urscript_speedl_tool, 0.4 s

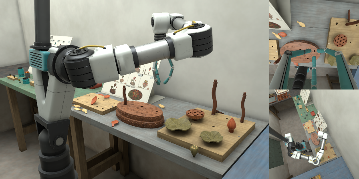R 118 343 1165, 1 100 -2, 36 -2 -93, 23, tips 0 -18 200, 15 9 199, -16 9 199. Base. Camera 543, -1 31 95, 100 4 0

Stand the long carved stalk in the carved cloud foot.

speedl(in_tool([0.198, 0.171, -0.002, 0.03, 0.00, 0.05]), a=5)
rq_move(221)
set_thumb([0.000, 0.000, 0.000])
set_index([0.000, 0.000, 0.000])
set_middle([0.000, 0.000, 0.000])
set_base([0.000, 0.000, 0.000])
